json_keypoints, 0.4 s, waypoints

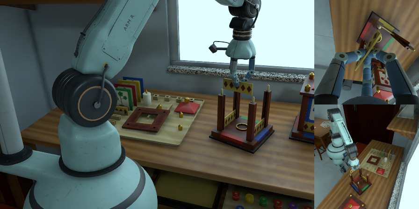R 453 -292 245, -4 2 -100, 94 -34 -4, 1, tips 0 -10 146, 6 5 145, -6 5 146. Base. Camera -539 -408 660, 82 35 -45, 36 -93 -6
{"arm": {"points": [457.8, -294.1, 364.7, 443.2, -288.6, 245.2, 462.7, -295.6, 244.3], "thumb": [0.0, -10.1, 146.0], "index": [6.0, 4.8, 145.2], "middle": [-5.6, 4.8, 145.8]}, "base": [0.0, 0.0, 0.000]}

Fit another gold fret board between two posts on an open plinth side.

{"arm": {"points": [454.3, -293.7, 250.8, 444.5, -288.1, 130.9, 463.2, -295.0, 130.7], "thumb": [0.0, 2.5, 139.4], "index": [-8.0, -4.2, 135.2], "middle": [8.4, -5.2, 135.8]}, "base": [0.0, -0.1, 0.000]}
